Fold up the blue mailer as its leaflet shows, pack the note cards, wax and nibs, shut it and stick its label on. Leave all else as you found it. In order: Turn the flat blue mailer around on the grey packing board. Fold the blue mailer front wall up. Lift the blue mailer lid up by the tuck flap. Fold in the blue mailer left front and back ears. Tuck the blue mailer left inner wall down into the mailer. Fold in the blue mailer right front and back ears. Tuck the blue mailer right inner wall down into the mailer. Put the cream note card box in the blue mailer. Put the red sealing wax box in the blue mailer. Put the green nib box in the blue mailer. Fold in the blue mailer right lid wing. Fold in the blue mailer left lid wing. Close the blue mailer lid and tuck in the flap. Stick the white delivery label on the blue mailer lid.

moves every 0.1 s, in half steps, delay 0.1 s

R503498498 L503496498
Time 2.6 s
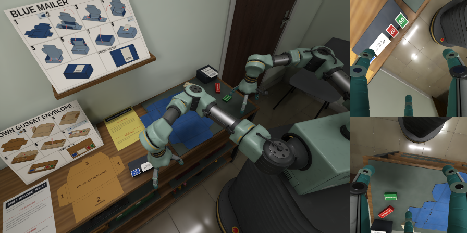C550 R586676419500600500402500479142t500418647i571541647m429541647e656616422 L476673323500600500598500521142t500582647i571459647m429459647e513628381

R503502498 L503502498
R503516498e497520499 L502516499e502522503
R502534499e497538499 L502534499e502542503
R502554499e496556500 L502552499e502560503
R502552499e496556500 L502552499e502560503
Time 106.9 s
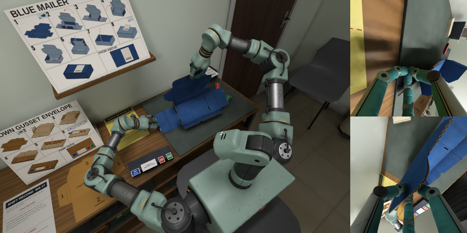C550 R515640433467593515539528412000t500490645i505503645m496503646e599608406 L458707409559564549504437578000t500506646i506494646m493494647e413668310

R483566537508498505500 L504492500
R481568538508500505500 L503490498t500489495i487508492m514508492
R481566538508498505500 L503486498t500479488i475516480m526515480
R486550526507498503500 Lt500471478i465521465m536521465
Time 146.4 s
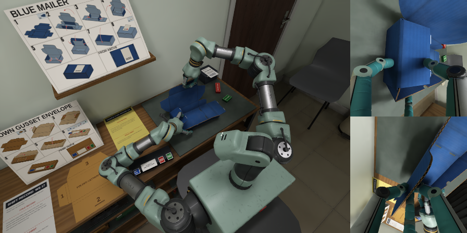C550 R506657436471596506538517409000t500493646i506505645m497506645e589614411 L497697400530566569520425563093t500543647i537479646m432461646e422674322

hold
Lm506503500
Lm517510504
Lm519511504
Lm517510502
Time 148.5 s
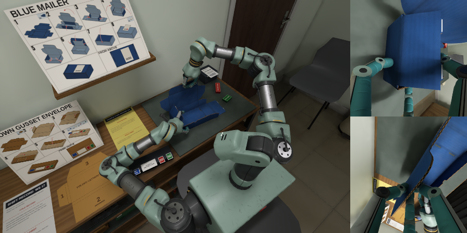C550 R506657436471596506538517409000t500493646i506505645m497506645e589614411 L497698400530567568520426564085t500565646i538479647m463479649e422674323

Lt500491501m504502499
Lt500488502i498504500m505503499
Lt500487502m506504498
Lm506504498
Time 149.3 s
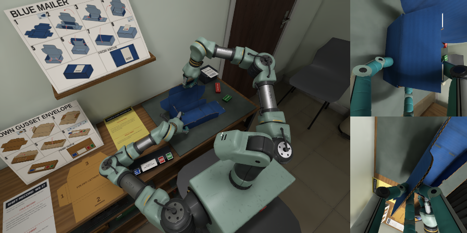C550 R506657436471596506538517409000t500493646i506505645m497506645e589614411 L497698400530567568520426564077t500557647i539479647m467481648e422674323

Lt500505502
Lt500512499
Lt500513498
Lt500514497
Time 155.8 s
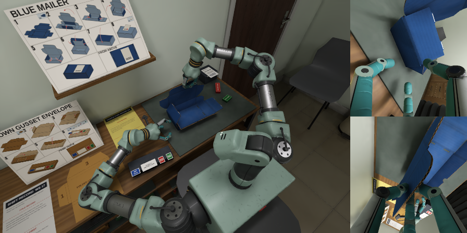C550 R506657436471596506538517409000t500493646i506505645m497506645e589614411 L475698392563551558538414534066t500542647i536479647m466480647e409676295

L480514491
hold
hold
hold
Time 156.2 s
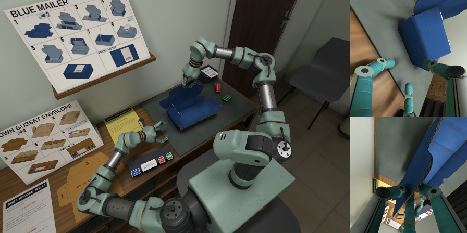C550 R506657436471596506538517409000t500493646i506505645m497506645e589614411 L471701391564551558538414534067t500542647i536479647m465480647e408677291

L517490504502496492500t500506500i506497500m494497500
L534484509504490481500t500513500i512493500m487493500e507516507
L551484517506484472500t500512500e514534510
L558490520507480467500e519544511
L558498520507480467500
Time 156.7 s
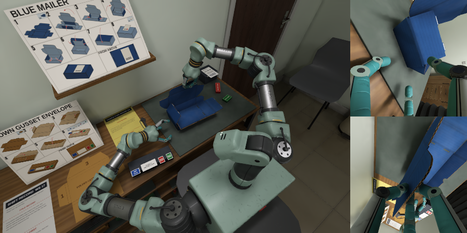C550 R506657436471596506538517409000t500493646i506505645m497506645e589614411 L475699393565544562528411534088t500553647i545474647m455474647e409679292

L554502518507482470500
L551504520504488481500
L547502522
L543498522
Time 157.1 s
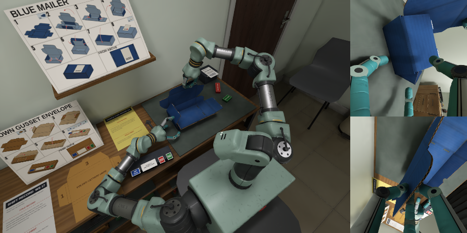C550 R506657436471596506538517409000t500493646i506505645m497506645e589614411 L485699397565530570508406533094t500555647i547473647m452473647e413688294

L535498518
L521498510
hold
hold
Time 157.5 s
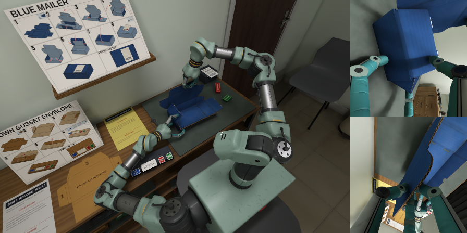C550 R506657436471596506538517409000t500493646i506505645m497506645e589614411 L491699401564529571507406533094t500555647i547473647m452473647e416691299

hold
R497498507492500495500 L503498498500500500500
R494494516483498492500
R488494526474498486500
R484494531470498486500
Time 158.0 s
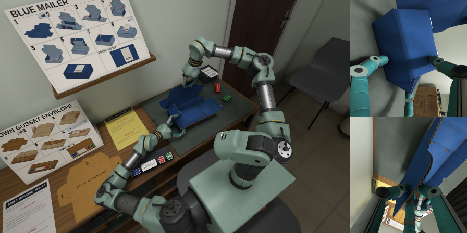C550 R506657437473596502538513408000t500493646i506505645m497506645e586614411 L491699400564529571507406533094t500555647i547473647m452473647e416691299

R483496530471500485500 Lt500500499
R486496526474500488500
R493498514483500492500
R498502504
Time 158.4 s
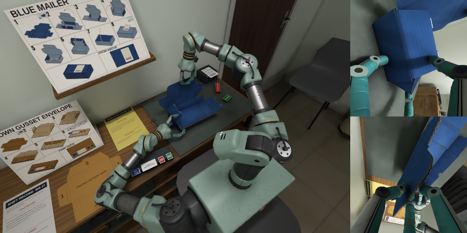C550 R503657443482597485539493408000t500493646i506505645m497506645e569613409 L491699401564529571507406533094t500556646i547473647m452473647e417691300

R502504496
R504506495 L503496498
Rt500529479 Lt500500501
hold
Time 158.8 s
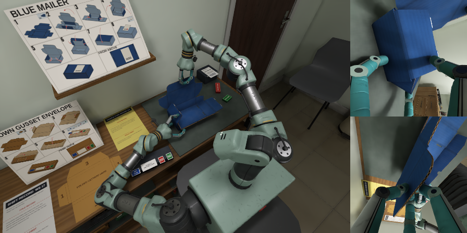C550 R502657443483597481539489408000t500493645i506505645m497506645e564614408 L491699401564529571507406533094t500556646i547473647m452473647e416691300

hold
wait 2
L504494500506498513500t500495500i496502500m504502500
L506490501510496522500
L506486506509496525500m504502500
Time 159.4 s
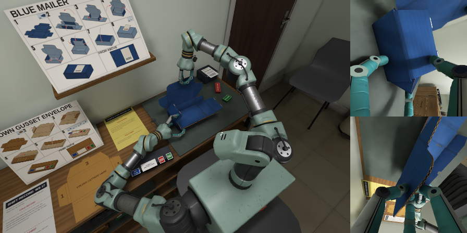C550 R502657443483597482539489408000t500493645i506505645m497506645e564614408 L491699401564530571508406532093t500555647i547473647m453473647e416691300

L503488508t500496500i497502500m504502500
L500492512499500506500t500488499i484509498m516509498
L498496511496502500500t500476495i469518491m531518491
L496498512493504497500t500475494i469518489m533519489
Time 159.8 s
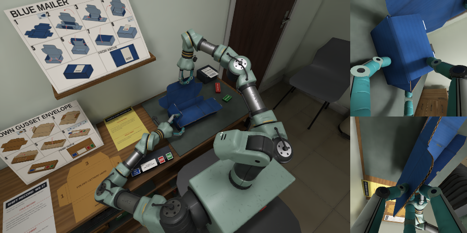C550 R502657443483597482539489408000t500493645i506505645m497506645e564614408 L491697402559534573518406529078t500548647i540477647m459476647e417689302

L496496512495504496500t500491498i486508496m515508496
L499496513494504494500t500493500i490505499m512505498
L500498514495504496500t500500502i502499503m504499501
L499498513493504497500t500502501i504498503m503499500
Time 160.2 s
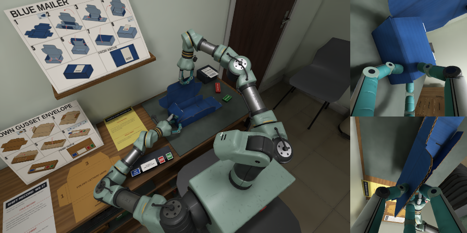C550 R503657443483597482539489408000t500493645i506505645m497506645e564614408 L490697404561535571516407532035t500528643i518490641m475489644e416687304

L500498512496504498500t500505502i507496504m501498500
L500498512496504498500t500505502i509496504m500497500
L502500511496506498500t500504501i508496503m501497500
L502500511494504499500t500503500i507497502m501498500
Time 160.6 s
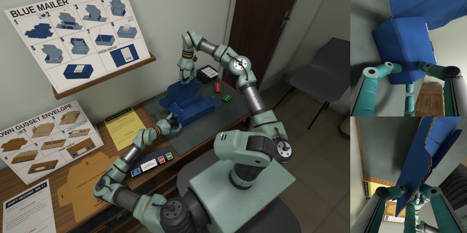C550 R503657443483597482539489408000t500493645i507505645m497507645e564614408 L490697405564536568515408535043t500531645i521487644m471486645e416685305

L501498509494504499500t500503501i506498502
Li505498502m502499500
hold
Lt500501500i503499501m503500500
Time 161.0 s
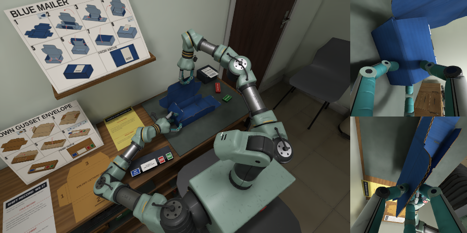C550 R503657443483597482539489408000t500494645i507505645m497507645e564614408 L489697406566538565515409538053t500535646i527484645m467483646e416684307

Rm531477466 Lt500501500m503500500
hold
L503498501501500502500t500501500i502500501
L506496501505502508500t500502500i503499501m502500500
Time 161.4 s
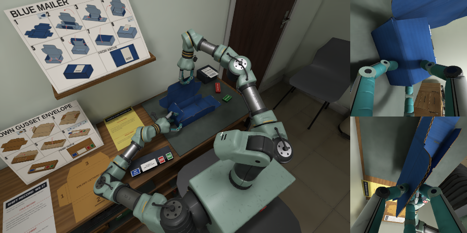C550 R503657444483597482539489408000t500494645i507505645m497507645e564614408 L489697406566538565515409538056t500536646i528483646m466482647e416684307

Rm531477465 L511492498506504517500t500503500i505498501m500499500e497476514
L516492499502498522500t500504500i506498500m499498500e498466523
L519494500496490524500
L518498503488482522500i504499500
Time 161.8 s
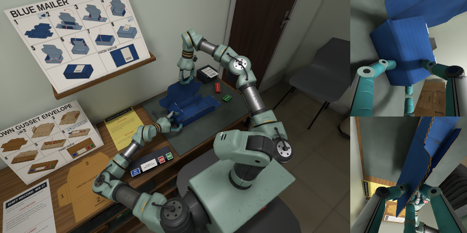C550 R503657444483597482539489408000t500494645i507505645m497507645e564614408 L490697406563541565523409536062t500539646i532480647m466481647e416681309

L517498504485480521500t500501500
L511496502488486515500t500501501
Rt500528480 Li501500500
Li500501500
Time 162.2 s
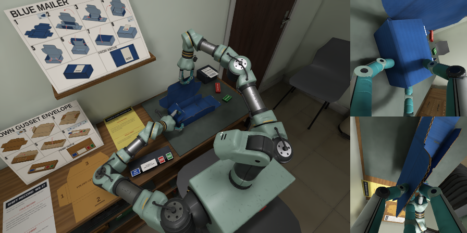C550 R503657444483597482539489408000t500494645i507505645m497507645e564614408 L492697407550553568529415545066t500541646i536479647m465480647e417675315

Li499501500
hold
L503500501498498501500i499500500
R501506494 L508500502489490509500
R502506492 L513500506480480520500
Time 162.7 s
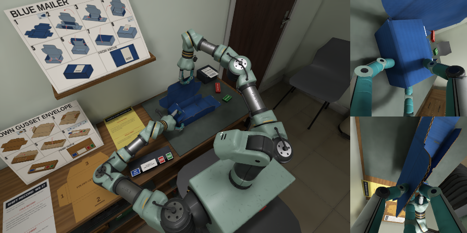C550 R503657444483597482539489408000t500493645i507505645m497507645e564614408 L492697407549554568530416546066t500541647i536480647m465480647e417675315

R504504491m531477464 L516500506470472524500t500500499
R504504488 L517504508467468523500t500499499
R504504488 L516506506466466517500
R504504488 L513508506468466516500
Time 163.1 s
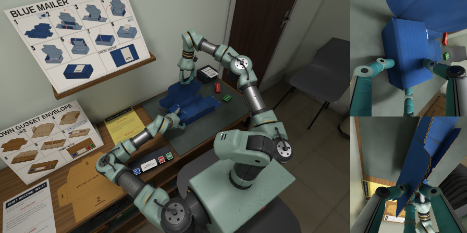C550 R503657443483597482539489408000t500493645i507505645m497507645e565614408 L494698408533569565531428562066t500541646i536480647m465480647e422666325

R502502489 L512506504471466514500
R502502492 L511508502475468513500
L508508502481478515500t500500501
R500502493 L506506501485492514500
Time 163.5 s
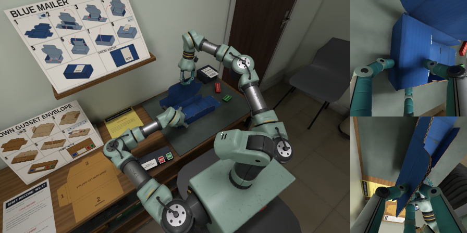C550 R504657442483597482539489408000t500493645i507505645m497507645e567614408 L496700409514582556522443579065t500541646i536480647m465480647e430657336

hold
L500500500496502505500
hold
Li499501500
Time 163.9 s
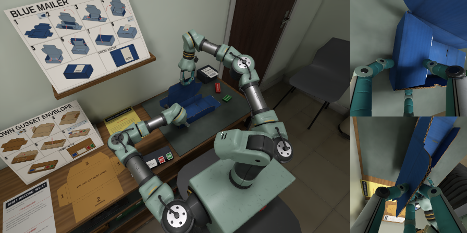C550 R504657442483597482539489408000t500493645i507505645m497507645e568614408 L496701409507586551522449583066t500541647i536479647m465480647e434653340

L501500497
Rt500528481 Li496502500m504502500
Rm532477463 L501502494496498505500i500501500
L501504490490498511500t500499500i499501500m501500500
L501506490487496513500t500493498i492504498m506504498
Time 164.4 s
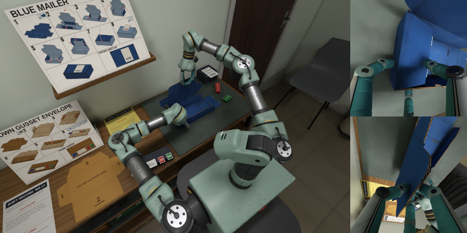C550 R504657442483597482539489408000t500493646i507505645m498506645e568614408 L496701409505587550523450584064t500541647i535480647m466481647e434652340

L500508488487498513500t500492498m507504498
L498508489488498510500
L498508489489498509500t500494499i495503499m506502499
L498508489488498508500i495503500
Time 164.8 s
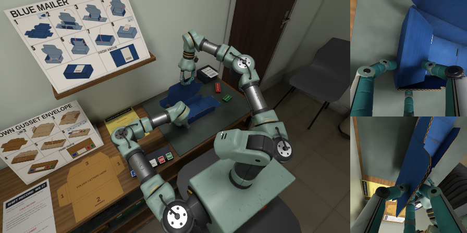C550 R504657442483597482539489408000t500493646i507505645m498506645e568613408 L496703407498590543525459588054t500537646i529483645m471484645e438648343

L498510489488498508500t500494500m504502500
L498508489488498508500m503502500
L500508488488498508500t500494499i496502499m504502499
Rt500527481m532476463 L498504489488498508500t500494499i495502499m504502499
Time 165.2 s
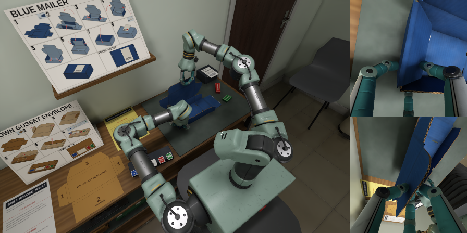C550 R504657442483597482539489408000t500493646i507505645m498506645e568613408 L496705406493593536526466591046t500533646i526485646m474485645e441646345

L497504488490498506500i496502499m504502499
L497502488490498506500t500494499m503502500
L497502488490498504500i497502499
L497500488490500504500t500494499m502501500
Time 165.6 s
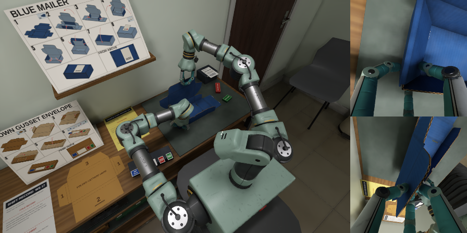C550 R504657442483597482539489408000t500493646i507505645m497506645e568613408 L495705404489595530526473593038t500531646i522487645m479487644e443644347

Rm532476462 L497498488492500503500i498501500m502501500
L495496489494500502500t500494499i498501500m502501500
Li498501500m502501500
Lt500494499i498501500m502501500
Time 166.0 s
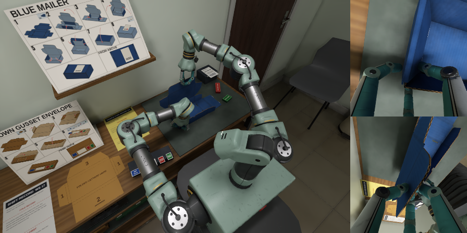C550 R504657442483597482539489408000t500493646i507505645m497506645e568613408 L495706402488596526526478594033t500529646i520489644m481489644e444643347

Lt500494499i498501500m502501500
R500498496 L499498498t500494499m502501500
Lt500494499i498501500m502501500
Lt500494499i498501500
